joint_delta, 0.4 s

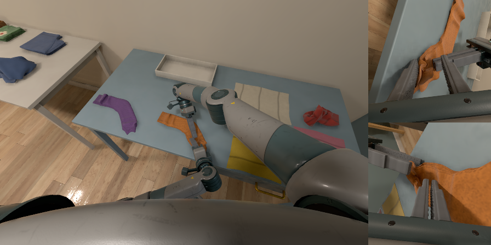R joints 62 -10 -113 23 -73 107 -76, 499 -57 843, -71 -29 -64, 59 25 -77, 5. L joints 5 1 -69 103 -48 -93 -9, 439 -48 858, 79 19 -59, 55 23 80, 47. Torso joints 873. Base. Head 0 58. Camera 124 1 1584, 53 0 -85, 0 -100 0

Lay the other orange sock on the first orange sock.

R500500500501500498501503 L486469547534582442443500 B500500500 E501500
